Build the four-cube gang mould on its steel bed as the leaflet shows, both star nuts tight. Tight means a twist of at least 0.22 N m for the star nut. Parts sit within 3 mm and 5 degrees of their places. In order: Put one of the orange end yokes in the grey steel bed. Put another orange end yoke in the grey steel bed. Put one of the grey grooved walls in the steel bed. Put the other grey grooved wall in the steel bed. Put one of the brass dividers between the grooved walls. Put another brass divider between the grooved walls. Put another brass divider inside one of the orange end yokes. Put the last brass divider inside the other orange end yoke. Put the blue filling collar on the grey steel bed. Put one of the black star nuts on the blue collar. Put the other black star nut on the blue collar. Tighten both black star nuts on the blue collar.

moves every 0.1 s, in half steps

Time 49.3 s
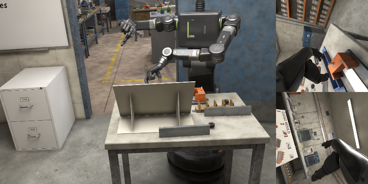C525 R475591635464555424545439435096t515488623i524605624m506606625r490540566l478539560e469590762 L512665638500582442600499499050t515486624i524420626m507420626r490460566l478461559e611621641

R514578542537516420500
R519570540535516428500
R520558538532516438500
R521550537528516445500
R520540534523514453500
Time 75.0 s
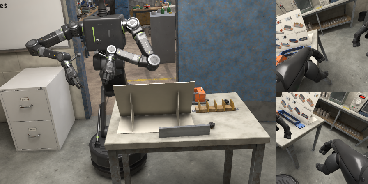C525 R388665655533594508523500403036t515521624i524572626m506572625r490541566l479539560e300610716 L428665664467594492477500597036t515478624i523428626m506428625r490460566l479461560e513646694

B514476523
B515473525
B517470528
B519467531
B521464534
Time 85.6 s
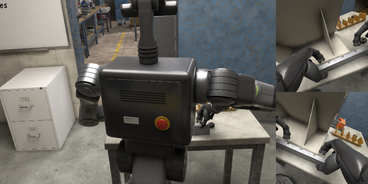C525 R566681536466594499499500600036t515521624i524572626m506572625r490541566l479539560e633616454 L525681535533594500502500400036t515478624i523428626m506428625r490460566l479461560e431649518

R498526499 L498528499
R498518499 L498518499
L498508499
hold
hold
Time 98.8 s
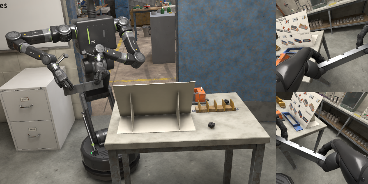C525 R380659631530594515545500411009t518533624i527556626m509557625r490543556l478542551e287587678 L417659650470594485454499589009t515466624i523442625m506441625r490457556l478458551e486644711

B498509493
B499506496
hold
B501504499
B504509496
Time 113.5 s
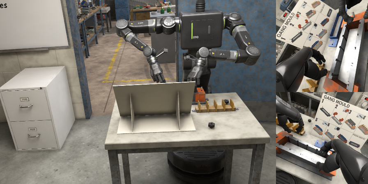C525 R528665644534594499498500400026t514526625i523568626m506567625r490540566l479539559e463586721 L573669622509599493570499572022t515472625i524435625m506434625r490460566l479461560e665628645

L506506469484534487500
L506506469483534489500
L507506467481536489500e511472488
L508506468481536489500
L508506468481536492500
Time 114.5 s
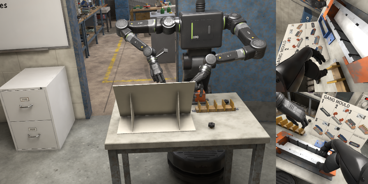C525 R528665644534594499498500400026t514526625i523568626m506567625r490540566l479539559e463586721 L576673604509588453599499517022t515472625i524435625m506434625r490460566l479461560e672617641

L508506473480530498500
L507504479486524501500
L505502487490518501500
L506500494
hold
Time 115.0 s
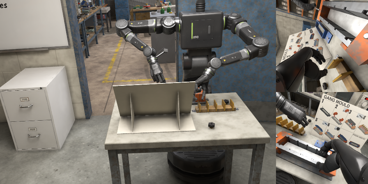C525 R528665644534594499498500400026t514526625i523568626m506567625r490540566l479539559e463586721 L576674599499582443600500498022t515472625i524435625m506434625r490460566l479461560e675615640

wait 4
L501498503
hold
hold
hold
L502510501
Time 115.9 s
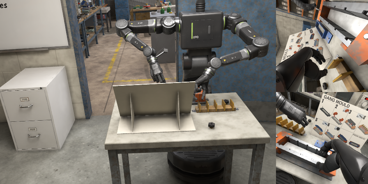C525 R528665644534594499498500400026t514526625i523568626m506567625r490540566l479539559e463586721 L576674599499582443600500498022t515472625i524435625m506434625r490460566l479461560e675615640

L504524502
L506536501
L504540500
L503534499
L502524501
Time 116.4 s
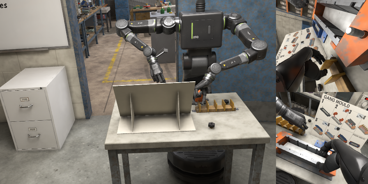C525 R528665644534594499498500400026t514526625i523568626m506567625r490540566l479539559e463586721 L577683599499582443600500498022t515472625i524435625m506434625r490460566l479461560e674620642

L502512501
hold
hold
Lt500497500i500503500m500502500
Lt500494500i500505500m500505500
Li500505500
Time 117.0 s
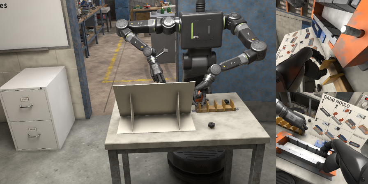C525 R528665644534594499498500400026t514526625i523568626m506567625r490540566l479539559e463586721 L577684599499582443600500498017t515469625i524437625m506437625r490460566l479461560e674621643

Lt500495500i500505500m500505500
Lt500495500i500505500m500505500
Lt500495500i500505500m500505500
Lt500495500i500505500m500505500
Lt500499500i500506500m500505500
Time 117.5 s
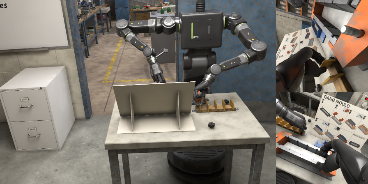C525 R528665644534594499498500400026t514526625i523568626m506567625r490540566l479539559e463586721 L577684599499582443600500498004t515463625i524444626m506444626r490460566l479461560e674621643

Lt500495498i499502499m500501499
Lt501488496i498504498m500503498r500500498l500500498
Lt502482493i498506497m499505497r500500497
Lm499507497r500500497l501500497
Lt502484494i498509496m499508496r500500497
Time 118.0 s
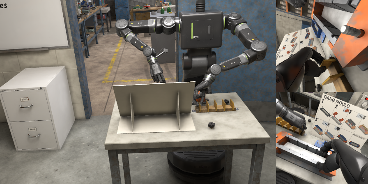C525 R528665644534594499498500400026t514526625i523568626m506567625r490540566l479539559e463586721 L577684599499582443600500498001t515461624i524445626m506444625r490460563l479461557e674621643

Lr500500497l501499497
Lr500500497
Lr500500497l500500498
Lr500499497l500500498
hold
Lt501484494r500499498l500499498
hold
L502496501
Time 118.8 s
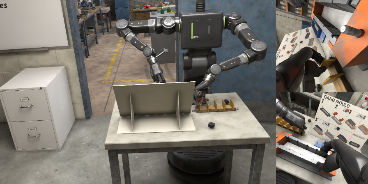C525 R528665644534594499498500400026t514526625i523568626m506567625r490540566l479539559e463586721 L577684599499582443600500498001t515461624i524445625m506445625r491459557l479459552e674621643

Lr499499499l500499499
hold
hold
L502492501r500498499
L502488501
L502478501e502484492
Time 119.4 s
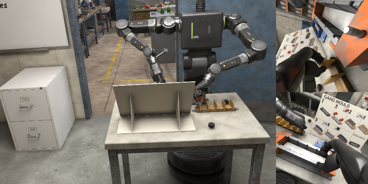C525 R528665644534594499498500400026t514526625i523568626m506567625r490540566l479539559e463586721 L577683599499582443600500498001t515461624i524445625m506445625r490457556l478458551e674621643

L504470502e503478490
L501452507e506472489
L495436518502500501500e506466489
L490420531
L486416542504500500500
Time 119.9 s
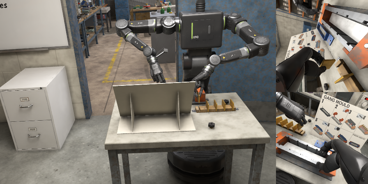C525 R528665644534594499498500400026t514526625i523568626m506567625r490540566l479539559e463586721 L575668603499583444600500498001t515461624i524445625m506445625r490457556l478458551e676613640

L479424559509502500500
L474442572511502501500
L468466587511502501500
L465486593511500501500e466510495
L466502591511500501500
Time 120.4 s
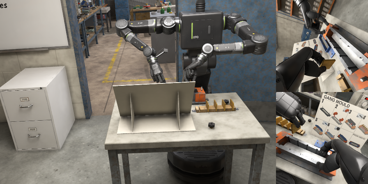C525 R528665644534594499498500400026t514526625i523568626m506567625r490540566l479539559e463586721 L567659624497587451600502497001t515461624i524445625m506445625r490457556l478458551e672610638

L471512582511502501500
L482522558
L490530535504500500500
L497526514502500501500
L501518503
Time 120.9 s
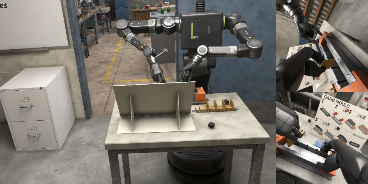C525 R528665644534594499498500400026t514526625i523568626m506567625r490540566l479539559e463586721 L563665635496589455600502496001t515461624i524445625m506445625r490457556l478458551e666617640

L503508499
hold
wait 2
L503500499502500501500
L503502499
L502506501502498501500
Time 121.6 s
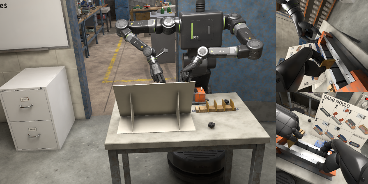C525 R528665644534594499498500400026t514526625i523568626m506567625r490540566l479539559e463586721 L563666634496590456600503496001t515461624i524445625m506445625r490457556l478458551e667618640

L500508500
L500510500
L502508501
L502506501497500501500
L503502499493500501500
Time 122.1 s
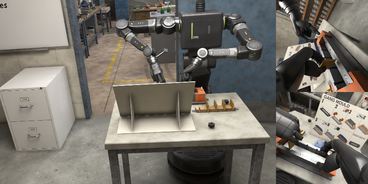C525 R528665644534594499498500400026t514526625i523568626m506567625r490540566l479539559e463586721 L563669634496590456600503497001t515461624i524445625m506445625r490457556l478458551e667620641

L503504504486500501500
L502504508481500501500
L501506510484500500500
L502504508488500500500t501485495
L502502505
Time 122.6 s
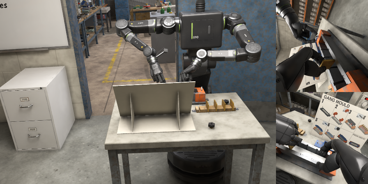C525 R528665644534594499498500400026t514526625i523568626m506567625r490540566l479539559e463586721 L563670635496583445600503497001t515461624i524445625m506445625r490457556l478458551e666624643

hold
hold
hold
L502498501
L502500501
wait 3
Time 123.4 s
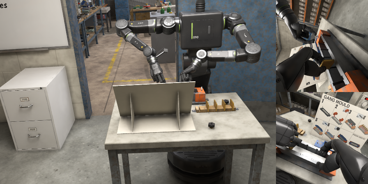C525 R528665644534594499498500400026t514526625i523568626m506567625r490540566l479539559e463586721 L563671636496583444600503497001t515461624i524445625m506445625r490457556l478458551e666625643

L503504499498500499500
L502510501
L502518501
L502524501497500501500
L502528501e496512507
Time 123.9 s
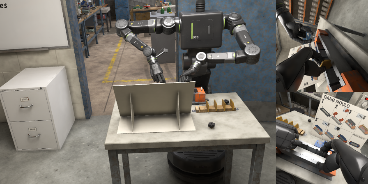C525 R528665644534594499498500400026t514526625i523568626m506567625r490540566l479539559e463586721 L563675635496582443600503497001t515461624i524445625m506445625r490457556l478458551e666627644

L502530501
L502524501
L502520501
L502512501
L502508501
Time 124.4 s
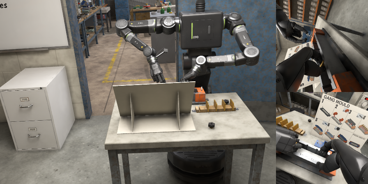C525 R528665644534594499498500400026t514526625i523568626m506567625r490540566l479539559e463586721 L563681636496582443600503497001t515461624i524445625m506445625r490457556l478458551e666630646

hold
hold
hold
Lt501492497i499504498m500504498
Lt501500500i500501500m500501500
Lt500501500i500499500m500499500
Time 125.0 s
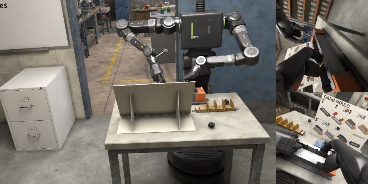C525 R528665644534594499498500400026t514526625i523568626m506567625r490540566l479539559e463586721 L563681636496582443600503497004t515463625i524444626m506444625r490457556l478458551e666630646

Lt500501500i500498500m500498500
Lt500502500i500498500m500497500
Lt500502500i500497500m500497500
Lt500508500i500491500m500492500r500502504l500501503
Li500489500
Li500490500r500502507l501502506
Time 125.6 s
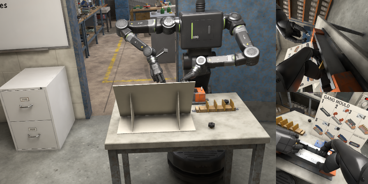C525 R528665644534594499498500400026t514526625i523568626m506567625r490540566l479539559e463586721 L563681636496582443600503497021t514470625i523434625m506435625r490459559l478459554e666630646

Li500494500r500500504
Li501497500r500500504l500500503
Ll500500502
Li501500500r500500502
Li500501500m501500500
Li500502500r500501501l501500501
L502498501i500502500r500501501
L503494499i500502500
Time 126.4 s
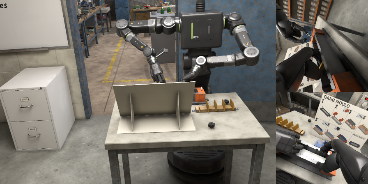C525 R528665644534594499498500400026t514526625i523568626m506567625r490540566l479539559e463586721 L563681636496582443600503497023t515472625i524432625m507435625r490460566l479461559e666630646

L503488499i500502500
L503470499i500502500
L502446501i500502500
L502434501
L501440498
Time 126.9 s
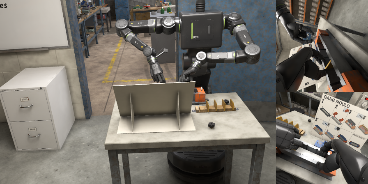C525 R528665644534594499498500400026t514526625i523568626m506567625r490540566l479539559e463586721 L563672636496582443600503497022t515472625i524435625m507435625r490460566l479461560e666626644

L503458499e492472485
hold
L502494501
hold
hold
R496486498496500503500 L508500489
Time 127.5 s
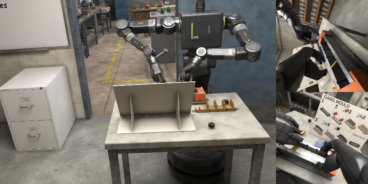C525 R528665644534594499498500400026t514526625i523568626m506567625r490540566l479539559e463587721 L563667635496582443600503497022t515472625i524435625m507435625r490460566l479461560e665622641

R487468495494498503500 L518504476
R474442490488498505500 L534508455501498498500
R464422487484496505500 L546510441
R455406482480494507500e511450559 L555512425
R451402480477494508500e516450559 L558514418498500499500
